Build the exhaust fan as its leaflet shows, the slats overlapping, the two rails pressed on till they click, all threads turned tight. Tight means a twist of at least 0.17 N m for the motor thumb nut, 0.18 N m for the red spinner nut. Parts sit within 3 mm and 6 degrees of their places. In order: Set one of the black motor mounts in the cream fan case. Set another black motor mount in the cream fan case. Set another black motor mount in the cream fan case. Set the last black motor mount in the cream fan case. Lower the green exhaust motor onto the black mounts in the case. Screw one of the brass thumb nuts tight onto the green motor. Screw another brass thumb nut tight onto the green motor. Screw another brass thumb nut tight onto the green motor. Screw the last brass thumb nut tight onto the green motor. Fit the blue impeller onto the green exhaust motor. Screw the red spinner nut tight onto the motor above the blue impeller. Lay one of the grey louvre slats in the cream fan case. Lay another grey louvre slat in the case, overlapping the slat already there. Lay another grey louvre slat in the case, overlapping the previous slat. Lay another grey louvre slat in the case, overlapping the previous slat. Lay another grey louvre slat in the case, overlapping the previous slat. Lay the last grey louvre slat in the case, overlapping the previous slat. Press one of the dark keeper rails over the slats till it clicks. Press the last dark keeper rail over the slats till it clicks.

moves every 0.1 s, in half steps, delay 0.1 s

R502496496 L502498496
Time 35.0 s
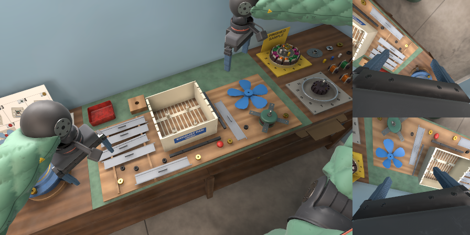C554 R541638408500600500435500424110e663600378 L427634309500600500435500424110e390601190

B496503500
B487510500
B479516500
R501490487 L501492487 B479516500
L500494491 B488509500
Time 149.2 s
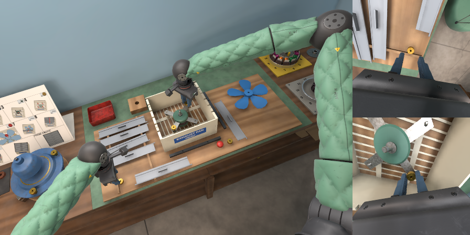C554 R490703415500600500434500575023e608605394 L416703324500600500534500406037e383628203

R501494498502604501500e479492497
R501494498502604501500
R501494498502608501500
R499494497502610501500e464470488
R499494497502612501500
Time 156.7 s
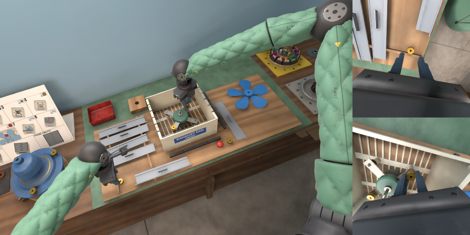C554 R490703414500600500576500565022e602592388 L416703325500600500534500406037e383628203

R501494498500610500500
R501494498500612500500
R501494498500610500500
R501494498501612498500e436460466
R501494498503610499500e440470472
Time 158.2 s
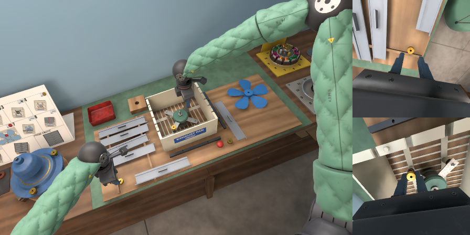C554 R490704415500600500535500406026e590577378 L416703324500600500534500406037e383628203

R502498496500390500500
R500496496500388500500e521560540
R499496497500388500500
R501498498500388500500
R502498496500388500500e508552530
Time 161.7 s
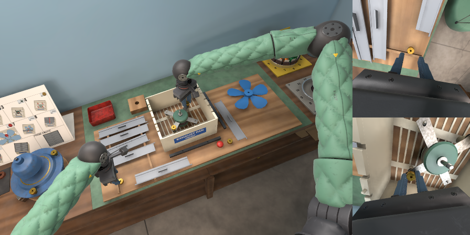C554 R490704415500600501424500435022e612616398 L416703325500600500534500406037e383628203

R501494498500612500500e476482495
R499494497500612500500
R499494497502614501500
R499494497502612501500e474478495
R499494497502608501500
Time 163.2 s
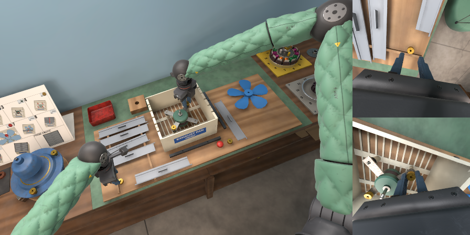C554 R490704414500600500572500569022e603594389 L416703324500600500534500406037e383628203

R501494498502610501500
R501494498502612501500e448462474
R501494498500610500500
R501494498500614500500
R501494498501612498500e434458467
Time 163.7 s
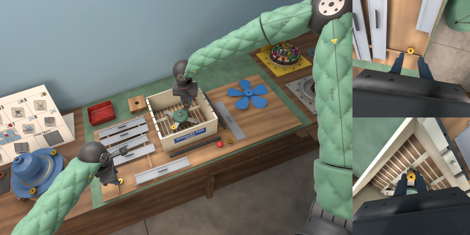C554 R490704414499600500596501472022e594582381 L416703325500600500534500406037e383629203

R501494498501610498500e443472476
R501494498500612500500e463490490
R501492498500608500500e479506502
R501492498500574500500e485510509
R501492498500530500500e484512510
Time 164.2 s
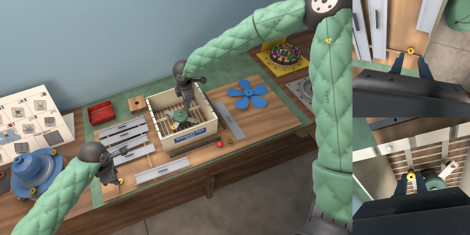C554 R490704415500600500529500404022e586573374 L416703325500600500534500406037e383628203

Re484512510
hold
R501492498500498500510
R501494498501486498509e503528523
R501494498501470498500e521548540
R501498498500442500500
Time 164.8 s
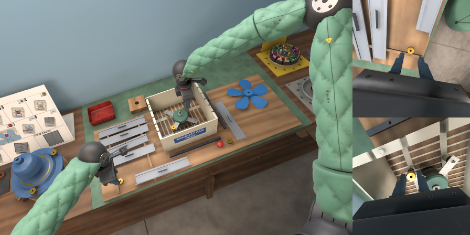C554 R490704415500600501526500404032e587574375 L416703324500600500534500406037e383628203

R501498498500412500500e527560546
R500496496500396500500
R502498496500392500500
R501496498500394500500
R499496497500392500500e513556534
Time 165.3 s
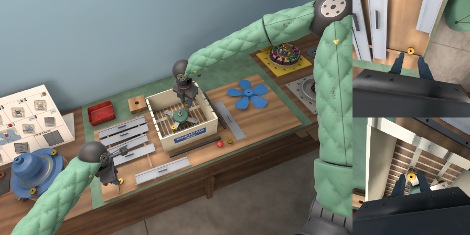C554 R490704415500600500587500451031e599587385 L416703325500600500534500406037e383628203

R499496497500394500500
R502498496500394500500
R502496496500392500500e504546524
R499496497500394500500
R501498498500396500500
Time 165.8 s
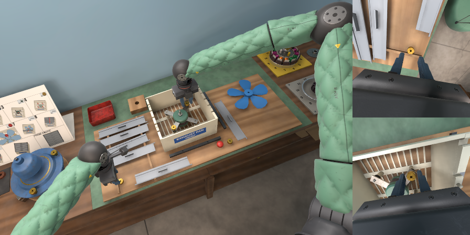C554 R490704415500600500589500547031e606599391 L416703325500600500534500406037e383628203

R499496497500398500500e490520513
R502496496500400500500
R500496496500396500500
R501498498500396500500e497536516
R501496498500392500500
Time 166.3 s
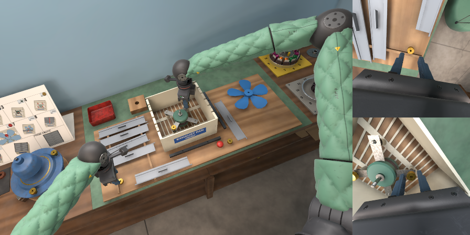C554 R490704415500600500512500599031e608605394 L416703324500600500534500406037e383628203

R501496498500392500500e495534515
R499496497502394501500
R500498496500396500500e492528512
R502496496501394498500
R501496498501392498500e491526511
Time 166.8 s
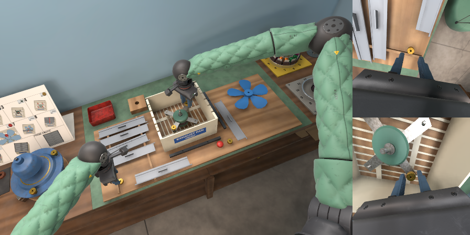C554 R490704415500600500423499564031e611612397 L416703325500600500534500406037e383628203

R499494497500394500500
R501496498500396500500
R501498498500396500500e491524511
R501498498500420500500
R501496498500462500500
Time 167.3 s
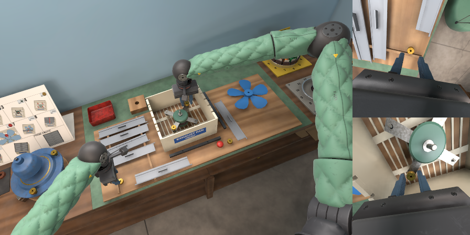C554 R490704415500600501405500469031e613618398 L416703325500600500534500406037e383628203

hold
hold
R500496496500504500469
R500496496500516500500e477486498
R501496498500534500500e473468492
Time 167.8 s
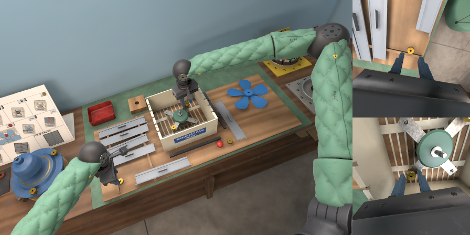C554 R490704415500600500411500455031e613619399 L416703324500600500534500406037e383628203

R501496498500566500500
R501496498500594500500
R501496498500606500500
R501496498500604500500e474480495
R501496498500578500500
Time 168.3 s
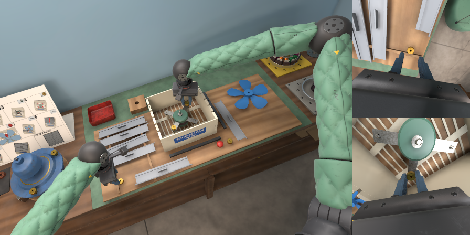C554 R490704415500600500402500519023e610610396 L416703325500600500534500406037e383628203

R499496497500550500500
R499496497500538500500
R499496497500536500500
R501496498500536500500e481498502
R501496498500540500500
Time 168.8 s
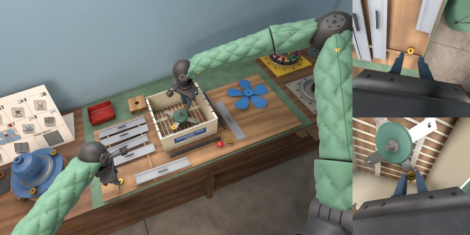C554 R490704415500600500424500566023e609606394 L416703325500600500534500406037e383628203

R501496498500564500500
R499496497500592500500e470480493
R499496497500606500500
R499496497500606500500e470480493
R501496498500602500500e475490497
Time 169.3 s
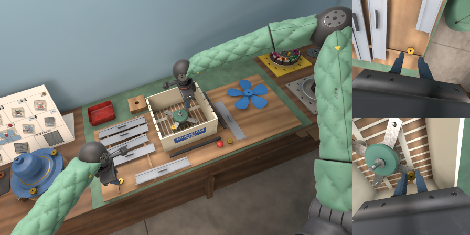C554 R490704415500600500482500598023e607601392 L416703325500600500534500406037e383628203

R501496498500596500500
R501494498500580500500e472484494
R499494497502566501500
R499494497500558500500
R499494497500554500500
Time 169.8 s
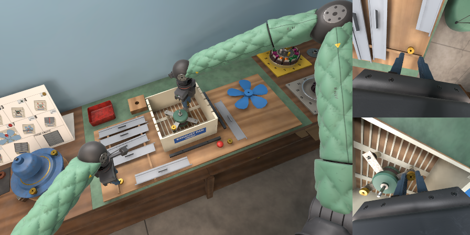C554 R490704415500600500560500580023e604595389 L416703325500600500534500406037e383628203

R501494498502556501500e471488496
R501494498502554501500e479502502
R501494498500542500500
R501494498500526500500e480506504
R501496498500494500500
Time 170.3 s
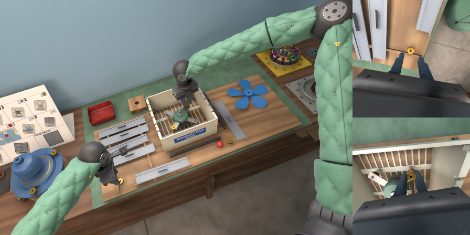C554 R490704415500600500590500544023e602592387 L416703325500600500534500406037e383629203

hold
hold
hold
hold
R501496498502522501500
R501496498502540501500e478500501
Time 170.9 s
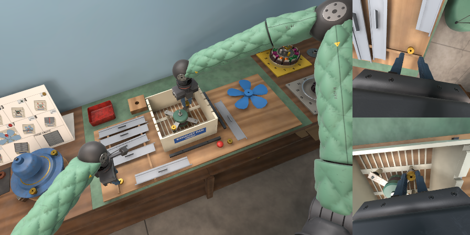C554 R490704415500600500589500546023e602593388 L416703324500600500534500406037e383628203

R501496498500530500500
R501496498500512500500
hold
hold
R501496498500502500510
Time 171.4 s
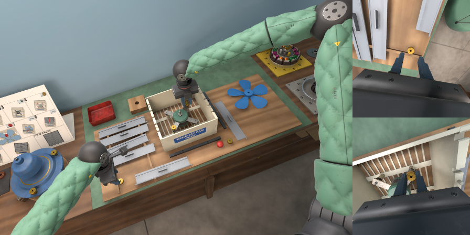C554 R490704415500600500596500529023e601592387 L416703325500600500534500406037e383628203

hold
hold
hold
R500486496
R500470496
R503450493502496501500e501496498
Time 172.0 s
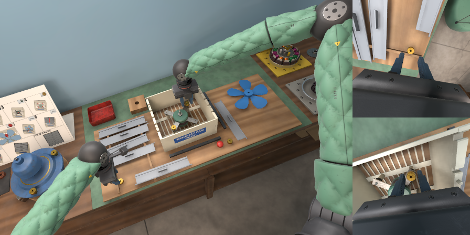C554 R490703415500600500596500528033e602591387 L416703325500600500534500406037e383628203

R507434490502492501500e511494494
R525432474500472500500e529496494
R548436447501444498500e559506496
R567446427501420498500
R577458419498408499500
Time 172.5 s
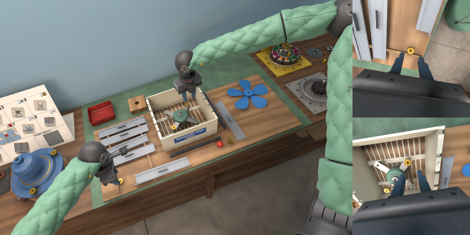C554 R496688409500600501587500549033e614589384 L416703325500600500534500406037e383628203

R580468413498404499500
R581474410501400498500e588552501
R581482410501398498504e584564504
R582492412499400497500e580570504 L499498497
R581508414499404497500e571576504
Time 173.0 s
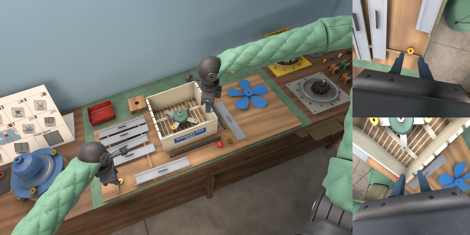C554 R517680386499600501516499599033e642602382 L416703324500600500534500406037e383629203

R579530415499406497500e565586508
R563556430499422497500
R545582450498446499500
R528586469498468499500
R511568485498486499500
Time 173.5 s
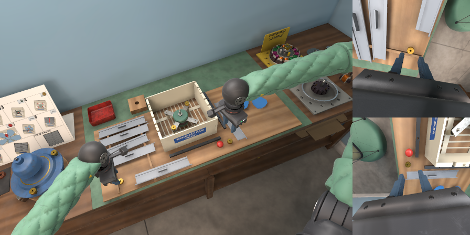C554 R534692367499600501444499583037e659624384 L416703324500600500534500406037e383629203

R503540495
R502518496
hold
hold
hold
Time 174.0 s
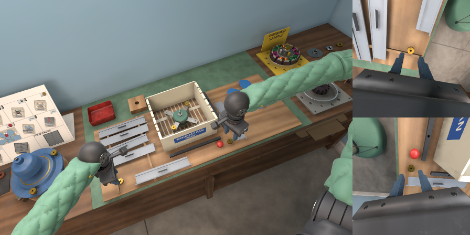C554 R536703366500600500439500579037e659629385 L416703324500600500534500406037e383629203

hold
R501512498
R503528497
R503542497501500498500e483506512
R503550499e481504513
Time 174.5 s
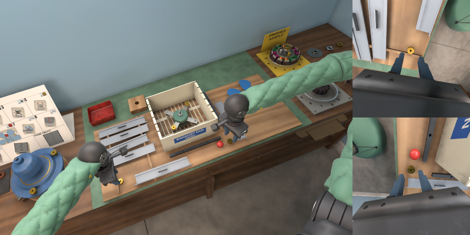C554 R536707366500600500439500579037e659629385 L416703324500600500534500406037e383629203

R503542499
R501528498
R499514497
R502504496
hold
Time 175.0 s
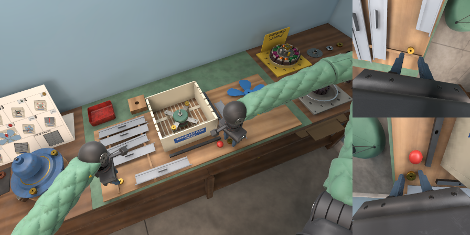C554 R536716366501600500439500579037e657631387 L416703325500600500534500406037e383629203

R501496498
hold
R501496498500500500477
hold
hold
hold
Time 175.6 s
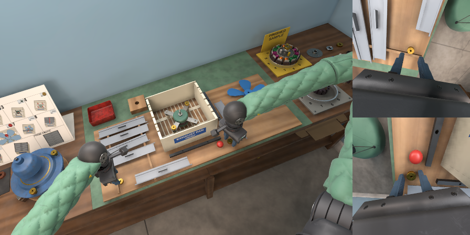C554 R536716366501600500439500579033e657631387 L416703325500600500534500406037e383629203

hold
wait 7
R502480496
R502458496
R498428499500494500500
R492404503502486501500
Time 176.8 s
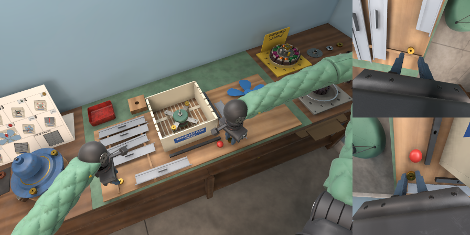C554 R537713366500600500439500579023e658631386 L416703325500600500534500406037e383629203

R480390511500468500500e483450494
R467392518501446498500e468438498
R453414527501422498500
R440436534500406500500
R437460537498400499500
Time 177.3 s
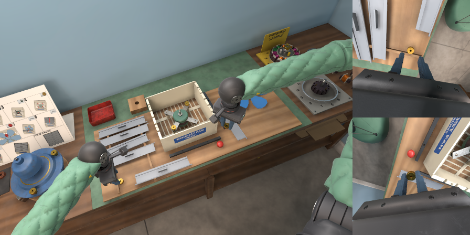C554 R530687370500600501413500548023e654618384 L416703324500600500534500406037e383629203

R437476537500398500500e427468519
R437488537500396500500e426480523
R439496538500396500500
R439500538500398500500
R439504536500400500500
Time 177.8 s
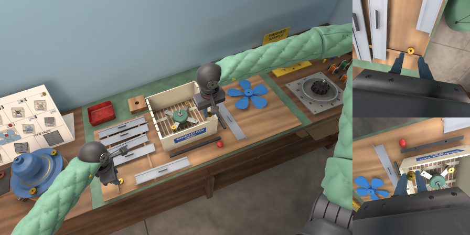C554 R512681381501600500410501457023e637610388 L416703325500600500534500406037e383629203

R446514530500410500500e435504523
R458524525502430501500
R475538515501458503500
R491550505499482502500
R499544497
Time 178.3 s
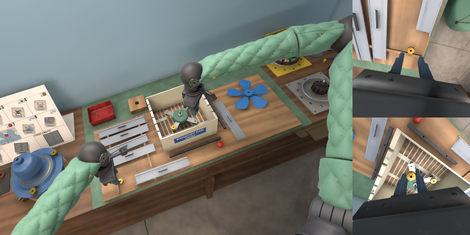C554 R500688389500600501460501408023e624610393 L416703325500600500534500406037e383629203

R502530496
R502518496
R499516497
R499510497
R501504498
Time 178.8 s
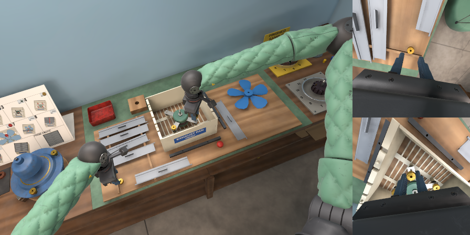C554 R499697389500600500462500408023e623612394 L416703324500600500534500406037e383629203

hold
R502498496
hold
hold
hold
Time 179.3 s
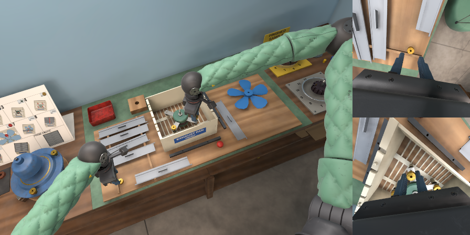C554 R499698389500600500462500408023e623613394 L416703325500600500534500406037e383629203

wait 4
R498498499
R498500499
R498502499
R498506499
R501508498
R501508498e486510507
